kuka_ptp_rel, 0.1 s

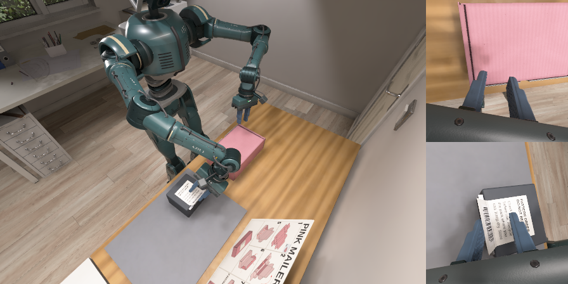R joints 89 24 -122 52 94 -97 108, 524 -345 939, -36 -45 -81, -91 -3 42, 36. L joints 85 28 -94 99 84 -74 54, 462 46 983, 8 -17 -98, -31 -94 14, 30. Torso joints 467. Base. Camera 789 -565 1621, -42 50 -76, 78 62 -1

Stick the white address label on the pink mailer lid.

R: PTP_REL {A1 -0.36, A2 -0.61, A3 0.10, A4 -1.22, A5 -0.01, A6 -0.04, A7 -0.53}
R: GRIP(23.6)
